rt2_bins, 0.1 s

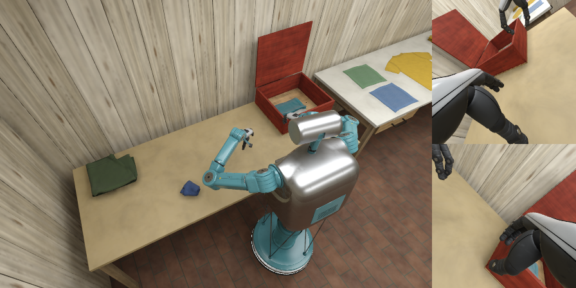R 428 -180 1030, 16 3 -99, 98 13 17, 44, tips 15 17 124, 21 76 125, 4 77 125. L 449 102 1004, 6 -8 -100, -56 82 -10, 96, tips 15 12 123, 21 -106 124, 4 -107 125. Base. Camera -424 680 2299, 57 -24 -78, -43 -90 -4

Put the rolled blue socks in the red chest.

0 128 128 128 128 128 128 137 128 128 128 128 128 128 128 128 128 128 128 128 128 128 128 0 128 128 128 128 128 128 128 128 128 127 154 128
